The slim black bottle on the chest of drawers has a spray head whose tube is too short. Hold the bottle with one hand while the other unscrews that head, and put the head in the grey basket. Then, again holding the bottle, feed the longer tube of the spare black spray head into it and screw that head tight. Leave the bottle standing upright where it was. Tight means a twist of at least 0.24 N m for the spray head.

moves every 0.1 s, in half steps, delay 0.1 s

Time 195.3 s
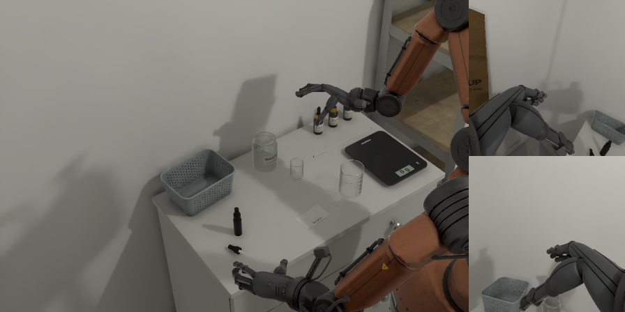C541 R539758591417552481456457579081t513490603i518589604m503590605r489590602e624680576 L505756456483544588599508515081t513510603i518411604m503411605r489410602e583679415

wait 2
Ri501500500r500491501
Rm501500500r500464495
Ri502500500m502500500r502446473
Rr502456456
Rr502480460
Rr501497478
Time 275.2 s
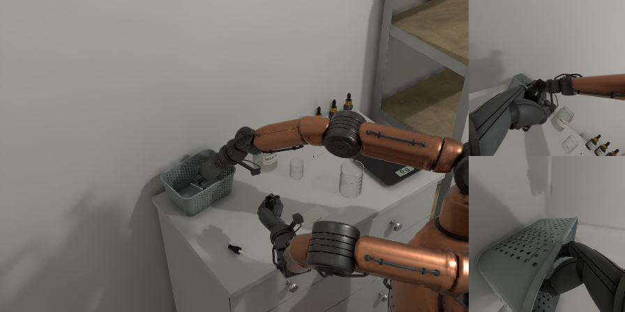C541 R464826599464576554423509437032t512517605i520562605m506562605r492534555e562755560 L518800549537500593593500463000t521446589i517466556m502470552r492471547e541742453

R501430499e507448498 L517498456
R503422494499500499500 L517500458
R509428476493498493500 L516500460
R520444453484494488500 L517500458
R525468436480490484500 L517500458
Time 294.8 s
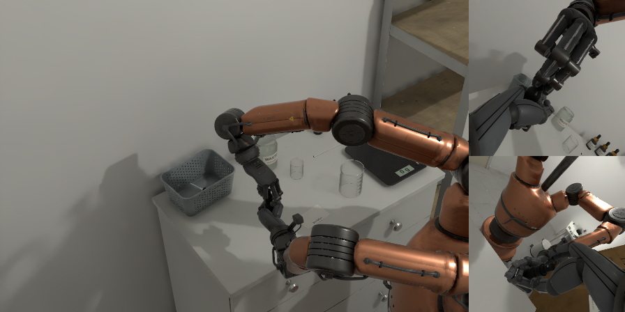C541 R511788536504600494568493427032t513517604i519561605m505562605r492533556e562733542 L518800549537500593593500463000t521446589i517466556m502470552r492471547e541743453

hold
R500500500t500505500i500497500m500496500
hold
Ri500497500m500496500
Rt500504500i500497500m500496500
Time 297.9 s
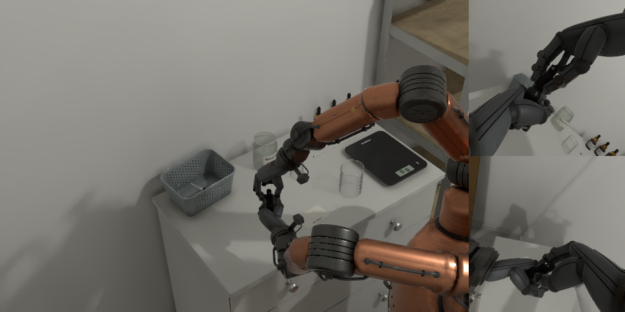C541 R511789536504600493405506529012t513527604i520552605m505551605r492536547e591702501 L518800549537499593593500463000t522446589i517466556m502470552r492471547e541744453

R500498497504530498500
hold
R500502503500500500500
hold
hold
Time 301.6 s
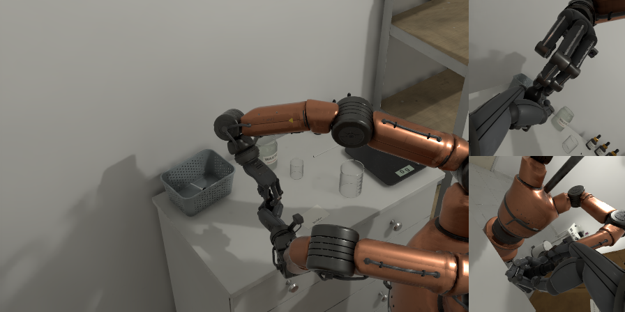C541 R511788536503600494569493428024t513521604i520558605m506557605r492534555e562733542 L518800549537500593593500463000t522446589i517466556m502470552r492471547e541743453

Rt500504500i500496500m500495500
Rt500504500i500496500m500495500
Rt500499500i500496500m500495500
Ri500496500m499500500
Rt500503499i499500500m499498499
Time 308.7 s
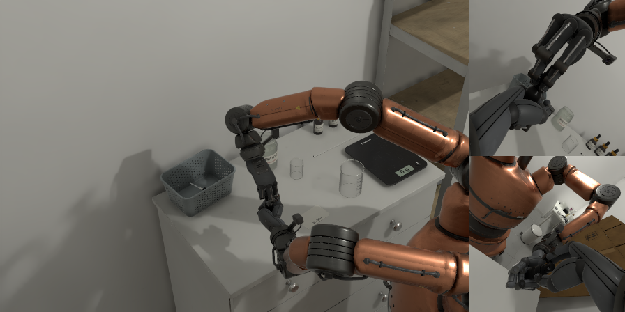C541 R511789536503600494530493405013t512526604i520551605m505552605r492534551e566724545 L518800549537500593593500463000t522446589i517466556m502470552r492471547e541743453

R501500499504604496500t503515495m500492497r500500498
R501500499503606494500r500500498e561428494
R501500499503606494500t503516495i499493498r500501498
R503502500505604494500
R501502499505604494500t503517494i498492497m499491496
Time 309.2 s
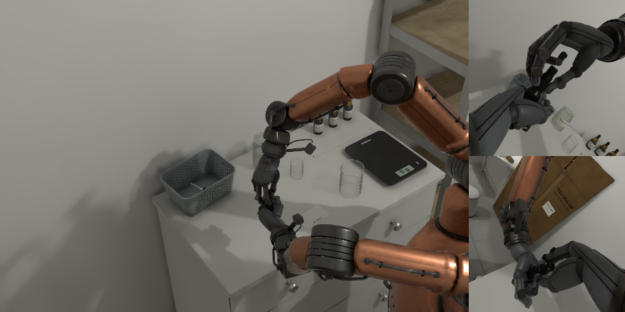C541 R511789536503600493428498431012t511526604i520551605m505552605r492535548e585700541 L518800549537500593593500463000t522446589i517466556m502470552r492471547e541743453

R501502499504594496500t504517494r500501499
R501502501503554497500
R501502501501516499500
R500502500501502499500
hold
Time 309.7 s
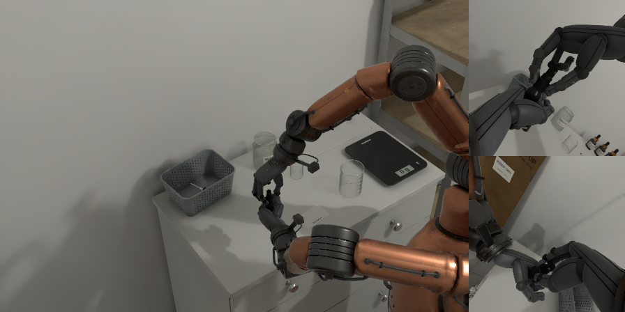C541 R511789536503600493405501469012t512527604i520551605m504552605r492536547e590696535 L518800549537500593593500463000t522446589i517466556m502470552r492471547e541743453

hold
R500500500501522499500
R500502500503546497500
R501502499503554497500
R501502499503554497500
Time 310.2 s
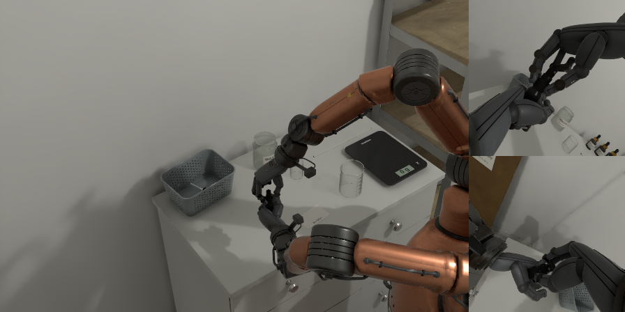C541 R511789536503600493400503496012t512527604i520551605m504552605r492536547e591695526 L518800549537500593593500463000t522446589i517466556m502470552r492471547e541743453

R500502500503554497500
R500500500503556497500
R500500500503556497500
R501498499503552497500e492560383
R500498500503532497500
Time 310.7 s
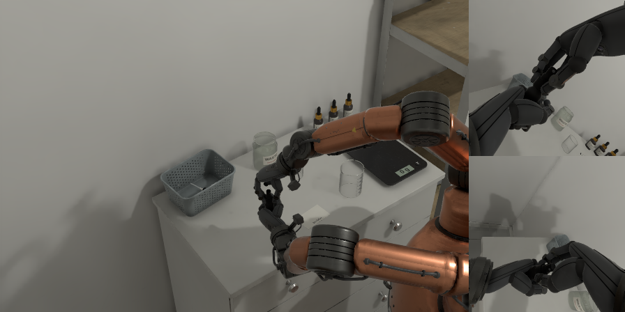C541 R511790536503600493409506541012t511527604i520551605m505552605r492536547e591701502 L518800549537499593593500463000t522446589i517466556m502470552r492471547e541744453

hold
R501500501500502500500t507516494
R501500501
Rt506512496i499494498m500493497
Rt502504499i500498499m500498499
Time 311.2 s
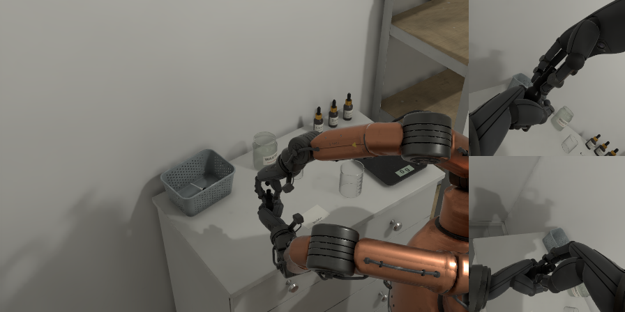C541 R511790536503600493413506549012t510527604i520551605m505552605r492536547e590707493 L518800549537500593593500463000t522446589i517466556m502470552r492471547e541743453

Rt500499500i500501500m500501500
Rt500497500i500503500m500503500
Rt500495500i500505500m500505500
Rt502491500i500510500m500509500r500499504
Rt502493501i500511500m500507500
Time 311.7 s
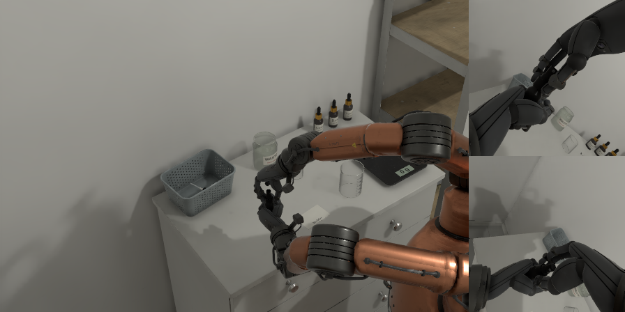C541 R511790536503600494413506549023t510522604i521556605m505558605r492536548e590707493 L518800549537500593593500463000t522446589i517466556m502470552r492471547e541743453

Rt502496501i499506501m500504500r500500505
R500500500500494500500i499501500r500499505
R501502499499464501500t501500500
R503504500497432503500t501500500i500499500r500499503
R503502503496412504500
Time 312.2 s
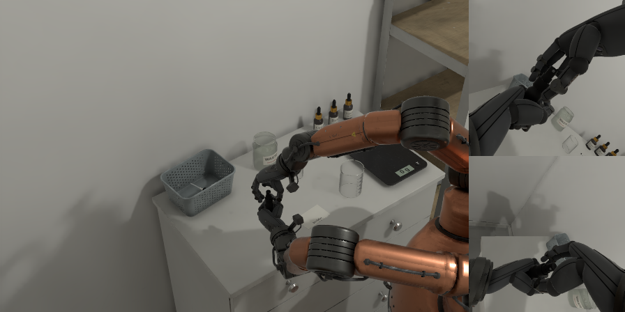C541 R511790536504600494403506525032t512518604i520562605m505562605r492534555e591698510 L518800549537500593593500463000t522446589i517466556m502470552r492471547e541743453

R499496501495402506500
R497492500496396507500e490504630
R500494497496392507500
R501496499495392506500
R501500501495392506500
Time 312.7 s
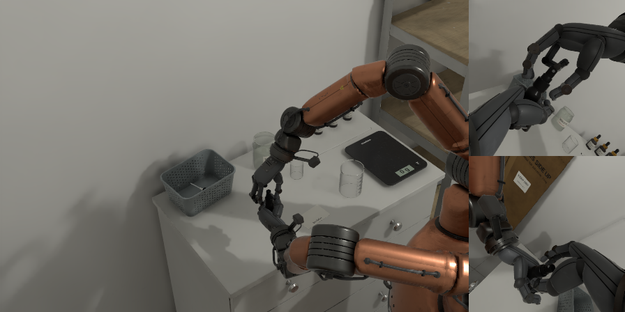C541 R511789536503600494425499434032t512517605i520562605m505562605r492534555e586699541 L518800549537500593593500463000t522446589i517466556m502470552r492471547e541743453

R501500501495394506500
R500500500496396504500
R503500500496416510500
R506500500495452523500
R507500501494478530500
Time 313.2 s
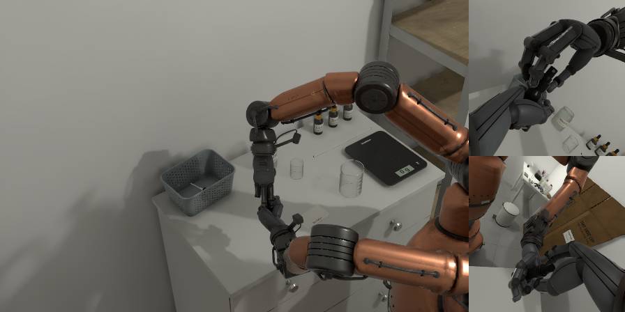C541 R511789536499600493495493400032t512517605i520562605m505562605r492534555e575712546 L518800549537500593593500463000t522446589i517466556m502470552r492471547e541743453

R507500501492486531500
R504500501492486531500
R503500503492486531500
R504500501492486531500
R504500501492486531500
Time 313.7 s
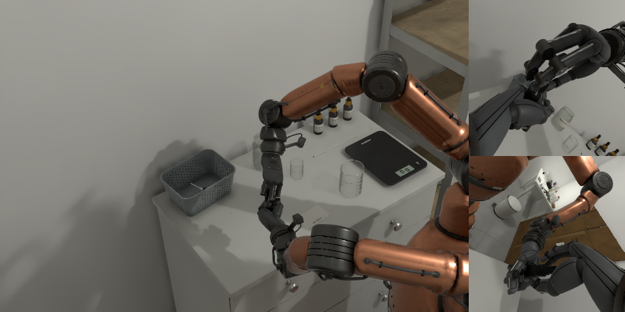C541 R511789537468593483514487402032t512517605i520562605m505562605r492534555e581708553 L518800549537500593593500463000t522446589i517466556m502470552r492471547e541743453

R506502503492484531500
R504502501492484531500
R504502501492486531500
R504502501492486531500
R503502503492486531500
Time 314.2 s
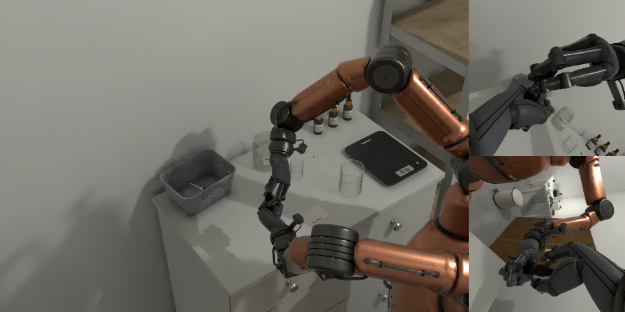C541 R511789537445579471532487406032t512517605i520562605m505562605r492534555e584708560 L518800549537500593593500463000t522446589i517466556m502470552r492471547e541743453

R503502503492484531500
R503502503494484533500
R501502501493486534500
R501502501494490524500
R501500501498494511500
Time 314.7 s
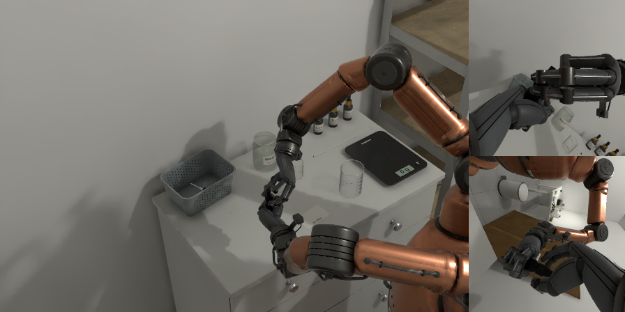C541 R511789537431559459546492411032t512517605i520562605m505562605r492534555e585711565 L518800549537500593593500463000t522446589i517466556m502470552r492471547e541743453

hold
R501500499
hold
hold
R501502499t500505500i500495500m501495500
R503504497
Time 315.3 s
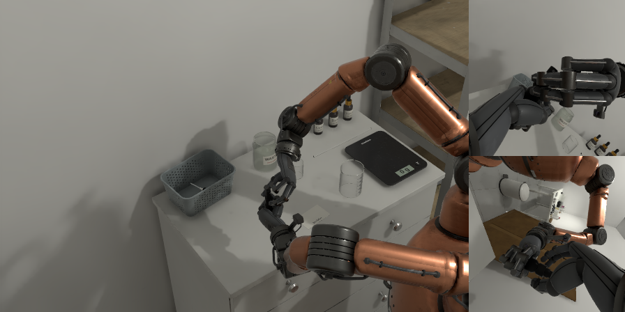C541 R511789537430557458547493412030t512518605i520561605m505561605r492534555e584712566 L518800549537500593593500463000t522446589i517466556m502470552r492471547e541743453

Rt500505500i500495500m500495500
Rt500505500i500495500m500495500
Rt500504500i500495500m500495500
Rt500504500i500495500m500495500
Rt500499500i500494500m500495500
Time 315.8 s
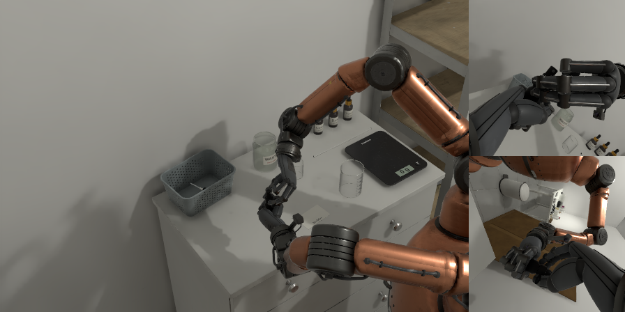C541 R511790537430557458547493412017t512524605i520553606m505553605r492534555e584712566 L518800549537500593593500463000t522446589i517466556m502470552r492471547e541743453

Rt501508498i499496499m500497499
Rt503525490i498489495m499490494r500500498
Rt505539479i497482491m499484490
Rt506541476i497479490m499481489r500500497
Rt506539477
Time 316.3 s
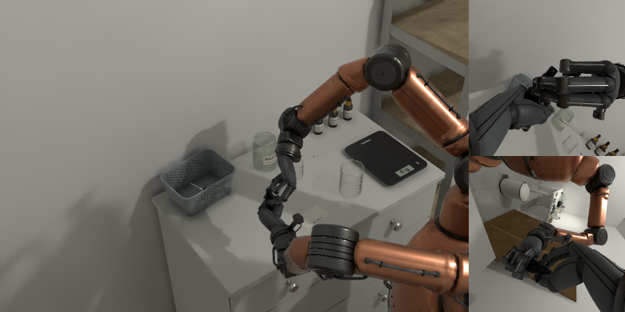C541 R511790537430557458547493412013t513527604i520552605m507552604r492534554e584712566 L518800549537500593593500463000t522446589i517466556m502470552r492471547e541743453

Rr500500498
Rr500500498
Ri499478490r500500498
hold
R501498499499500499500r500500498
hold
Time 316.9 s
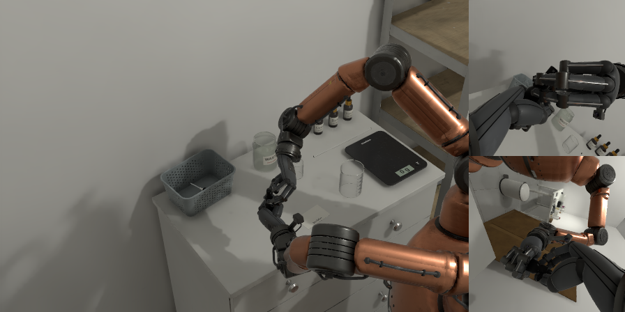C541 R511790537430557458547493412012t513527604i522552605m503551605r492534550e584712566 L518800549537500593593500463000t522446589i517466556m502470552r492471547e541743453

R503500500500502500500
R504500498500516500500t504538477i494479490r500501498
R503498497501530499500
R503496494503536500500t505536480i495480491m501482490
R503496494503536500500t506532483i498482492m501484491r500501499
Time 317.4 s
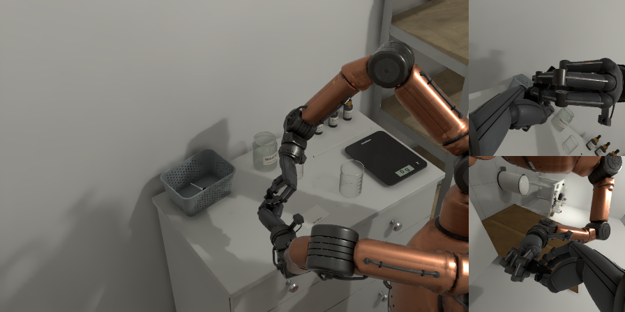C541 R511790537426558466536492407012t511527604i519552605m503551605r492535548e587709566 L518800549537500593593501463000t522446589i517466556m502470552r492471547e541743453

R503498497501522499500t505528487i500485494m501487493
Rt506532484i500483493m501486493
Rt508536480i499482492m501484491
Rt506531485i498486494m499488494r499501500
R503498500501504501500t506535481i496483493m498486493
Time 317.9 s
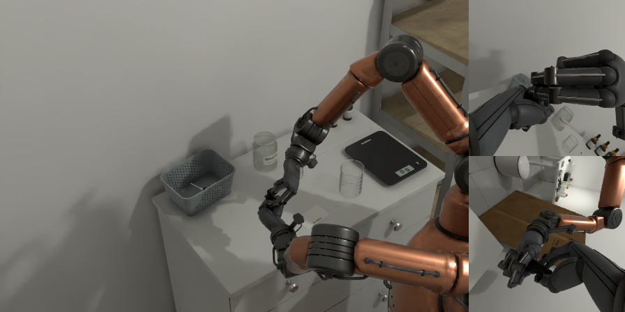C541 R511790536422559479521493402012t511526604i521550605m507550604r492536547e591705566 L518800549537500593593501463000t522446589i517466556m502470552r492471547e541743453

R503498497501516501500t506538478i495482492m498484492
R503498497501528499500t507540476i496480491m498483490
R504498498501522499500m497483491
Rt509540476
hold
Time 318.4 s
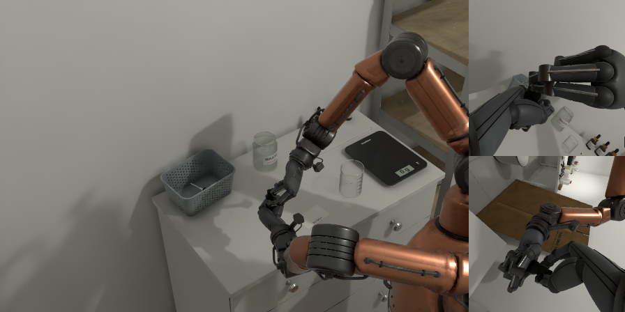C541 R512790536420560491506494400012t509526604i515551604m505550604r491537547e593703565 L518799549537500593593501463000t522446589i517466556m502470552r492471547e541743453

hold
R501496496500516500500
R503496494501530499500
R504494496501522499500
hold
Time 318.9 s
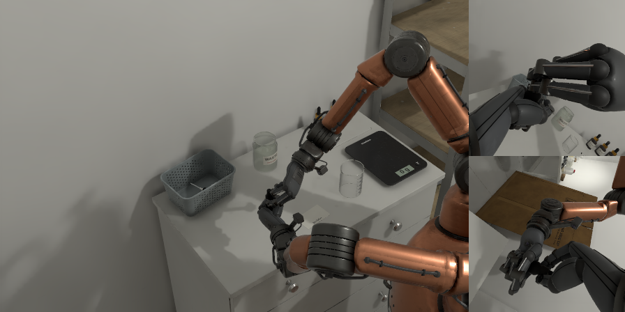C541 R512790536421561502493494400011t508526604i515550604m504550604r491537547e595701564 L518799549537501593593501463000t522446589i517466556m502470551r492471547e541743453

hold
R503496497500518500500
R503494494501532499500
R504494496503522500500
R503496497501508501500
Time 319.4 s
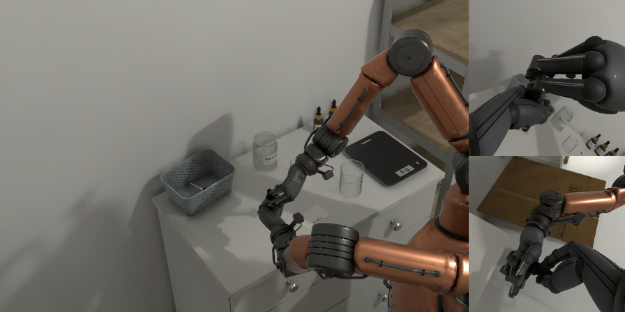C541 R512790536422562513479495402011t508526604i515550604m504550604r491537547e596699562 L518799549537501593593501463000t522446589i517466556m502471551r492472547e541743453

R501496501
Rt512540476
R501494499500506500500
R501494496500518500500
R501494496501530499500
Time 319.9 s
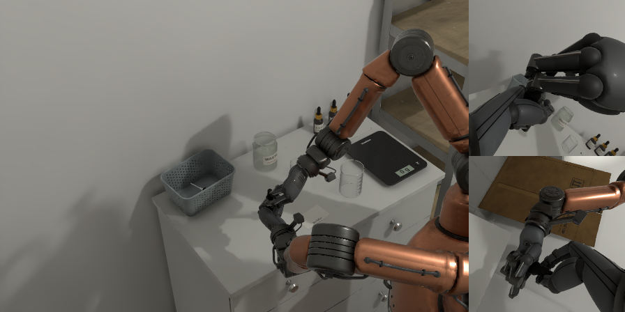C541 R512790536423562516475495403011t508526604i515550604m504550604r491537547e596699561 L518799549537501593593501463000t522446589i517466556m502471551r492472547e541743453

R503496497503524500500
R504496498501510501500
R503496500
hold
R500500500500500500500
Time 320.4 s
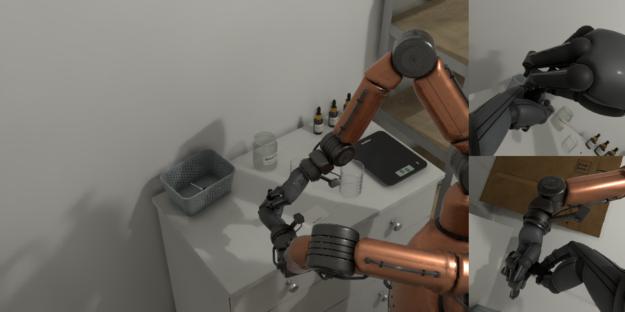C541 R512790536426562526464496407012t508526604i515550604m504550604r491537547e596697558 L519799549537501593593501463000t522446589i517466556m502471551r492472546e541743453

Rt513541475m501485492
R503498500
hold
Rm504487494
Rt513540476
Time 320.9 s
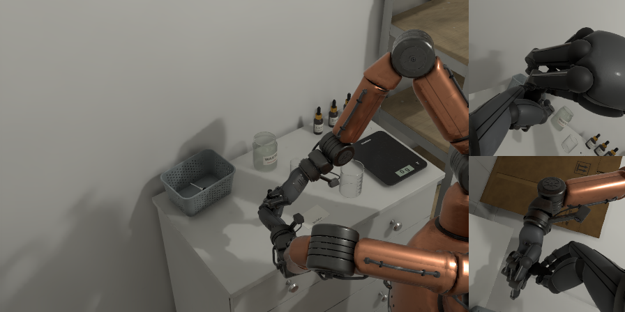C541 R512790536426562525465496406011t507526604i515550604m500549603r491537547e596698558 L519800549537500593593501463000t522446589i517466556m502471551r492472546e541743453

Rt507521493i502489497m502494498
Rt500499500i499500500m497499500
Rt500498500i499502500m496501500
Rt500497499i498505500m497503499
Rt502492499i500511500m499510500r500499502
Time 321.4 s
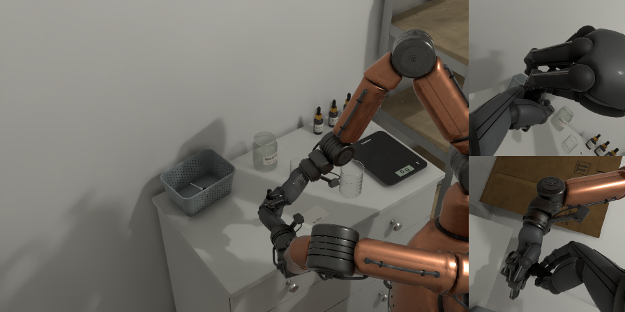C541 R512790536426562525465496406017t507522604i515552605m500552605r491537547e596698558 L518800549537500593593501463000t522446589i517466556m502470552r492472547e541743453

Rt504492499i503513500m503512500r501498505
Rt504495501i504507501r501498505
Rt503500501i504501501m504503501r500498506
Rm503499501r500499504
Rt501502500
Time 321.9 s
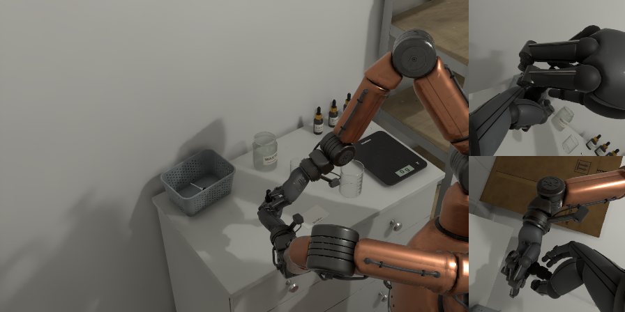C541 R512790536426562526464496407035t511515604i518563605m503563605r492534552e596697558 L518800549537500593593500463000t522446589i517466556m502470552r492471547e541743453

Rt501501500i501499500
Rr500500501
Rm501500500
R499496499497510497500
R499494499493522490500
R499492499491528486500
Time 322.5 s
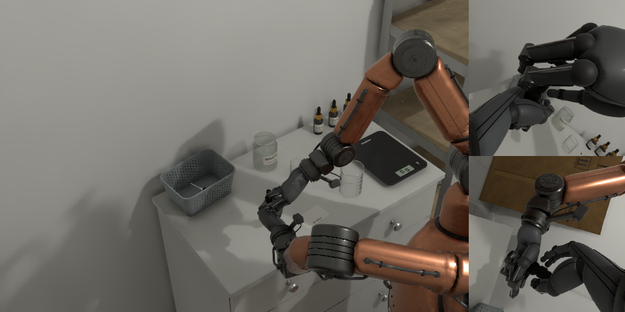C541 R512790536430565530457495410032t512517605i520561606m505562605r492534555e596696556 L518800549537500593593500463000t522446589i517466556m502470552r492471547e541743453

R497494500491528486500
R497496500490528485500
R496496499490528485500
R496494499491530486500
R497496500491530486500
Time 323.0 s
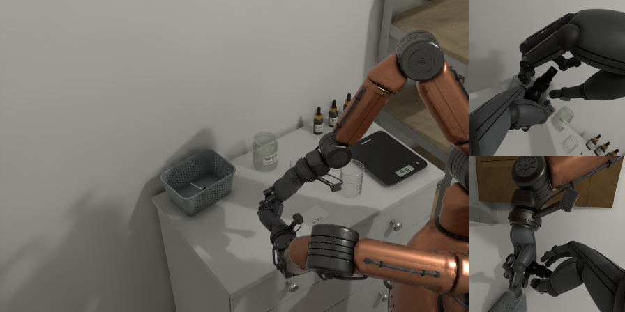C541 R512789536448576538436494424032t512517605i520561606m505562605r492534555e597694550 L518800549537500593593500463000t522446589i517466556m502470552r492471547e541743453

R497496500488528486500
R497496500488528486500
R497496500490528485500
R496496499490528485500
R497496500493522490500
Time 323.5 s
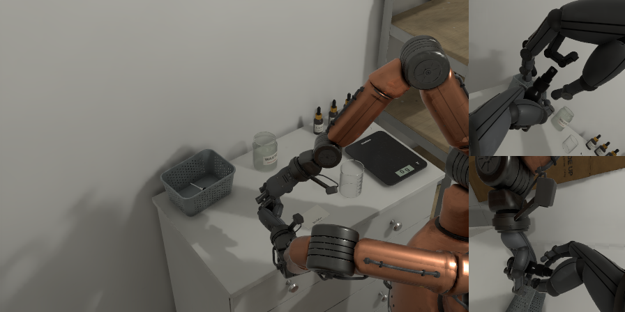C541 R512789536473587540416499446032t512517605i520561606m505562605r492534556e596692537 L518800549537500593593500463000t522446589i517466556m502470552r492471547e541743453

hold
hold
hold
R500500500
Rt500505500i500494500m500495500
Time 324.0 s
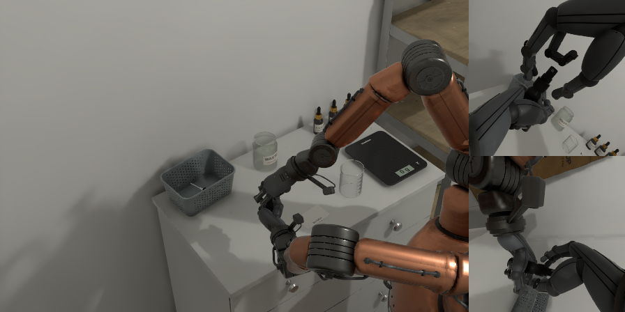C541 R511788536476588541413499450032t512517605i520561606m505562605r492534556e596692534 L518800549537500593593500463000t522446589i517466556m502470552r492471547e541743453

R497504500
R497506500t500505500i500494500m500495500
Rt500505500i500494500m500495500
Rt500504500i500494500m500495500
Rt500504500i500493500m500494500
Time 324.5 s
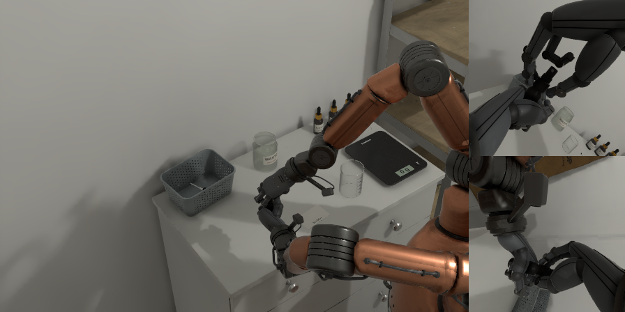C541 R511789536476588541413499450018t512523605i520553606m505554606r492534556e595692534 L518800549537500593593500463000t522446589i517466556m502470552r492471547e541743453

Rt500499500i500499499m500494500
Rm500494500
Rt501507498i499494498m500498498
Rt501515496i499491498m499496497r500500498
Rt502517496i499490498m499495497
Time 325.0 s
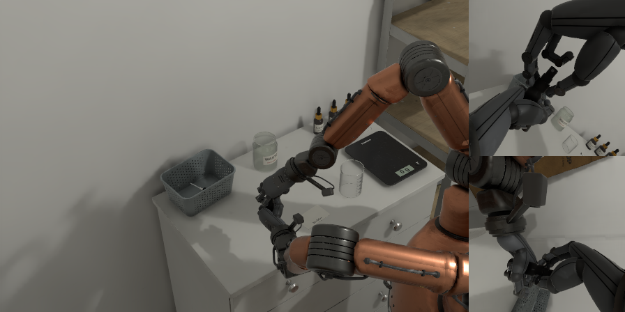C541 R511789536476588541413499450014t512524604i520551606m505551605r492534555e595692534 L518800549537500593593500463000t522446589i517466556m502470552r492471547e541743453

Rt502515496r500500497
Rm500494497
Rr500500498
Rt502515495i497490496r500500498
Rr500500498
Ri497489496r500500498
Rt503516495r500500498 Lt503503505i500502505m500502507r500502507
Rr500501498 Lt502526513m501499510r500500510
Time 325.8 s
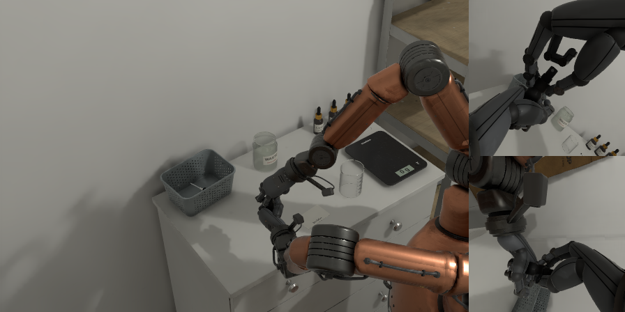C541 R511789536476588541413499450013t512525604i520550606m505550605r492534550e595692534 L518800549537500593593500463000t522447590i517467557m502471553r492472548e541743453

Lt502531513i501501507m501499511r500500510
Lt500538510i501500507m502498511r500498511
R500500500r500501499 Lt498541504i501499508m501499509r500497511
Lt498531501i500502505m500501506r500496511
Lt498521498i499503502m500502505r500499508
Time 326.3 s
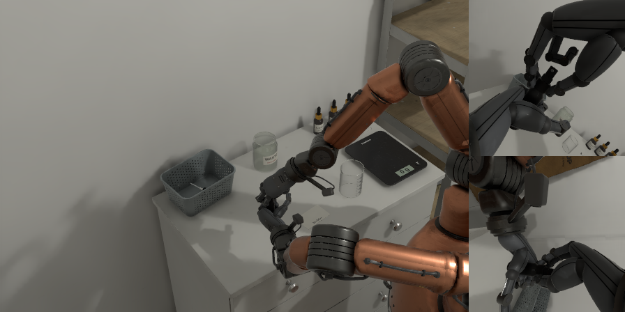C541 R511790536476588541413499450013t512525604i520550606m505550605r492535548e595692534 L518800549537500593593500463018t523499605i518468568m504470569r492470566e541743453

Rt503514496i498491497m500495498r500501499 Lt498512498i499504502m500501506r500501505
Li499503502m501499507r500502504
Li499502503m501498507r500501504
Li500502504m500499507r500501505
Li500501505m500500506r500500505
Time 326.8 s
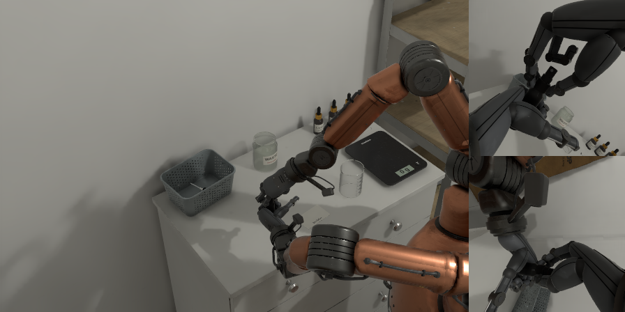C541 R511789536476588541413499450013t512525604i520550606m506550605r492536547e595692534 L518800549537500593593500463027t521511603i517473572m505470579r492471575e541743453

Li500501505m500500506r500500505
R500494500 Li500500505m500499506r500500505
R499478501 Li500500505m500499505r500500505
R500460503 Li500500505r500499505
R499448504 Li499500505r500499504
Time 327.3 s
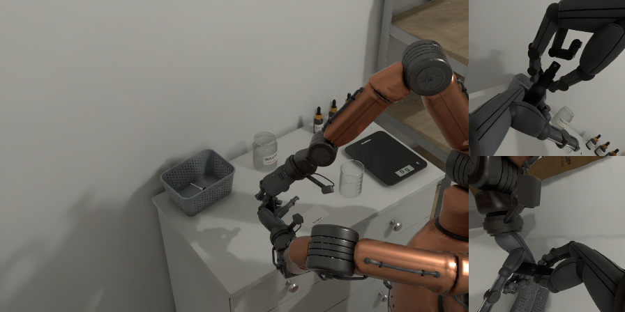C541 R511785536476588541413499450013t512525604i520550606m506550605r492536547e598690533 L518800549537500593593500463027t521511603i517473581m505469588r492471583e541743453

R499442504 Li499499505
R497446503 Li500498505
R499464501 Li500497506
Li501498505
Rt504514496i498490497m499496499
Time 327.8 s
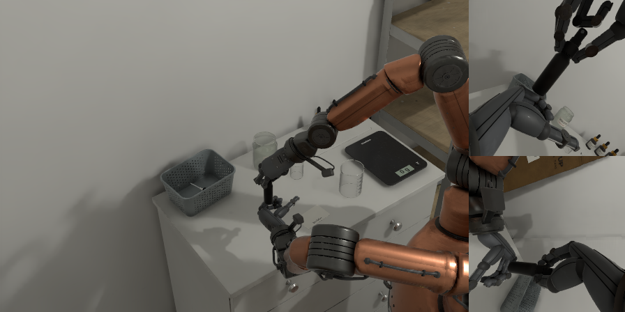C541 R510774537476588541413499450013t512525604i520550606m506550605r492536547e604688531 L518800549537500593593500463029t521511603i516471588m505469588r492471585e541743453

R501500501
Lm500499500
R500498500
R483498512
R464496527 L501500499
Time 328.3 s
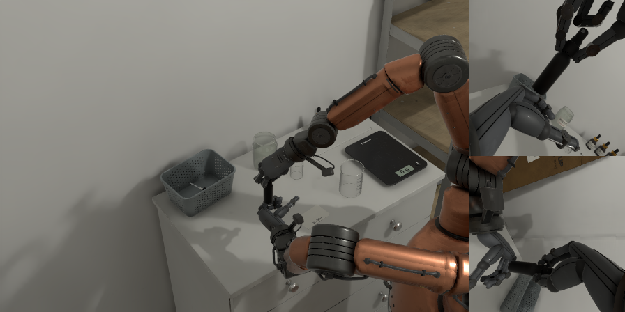C541 R509774538476588541413499450013t514525605i520551606m505550605r492536547e603688532 L518800549537500593593500463029t521511603i517470590m505468588r492470585e541743453

R446498543497500500500t501514496i498489496 L507500481
R435504551 L514500459
R441530548497498500500 L520500444
R450560538 L521498440
R460578531499500501500t502516495i498488495m500496498 L522498441
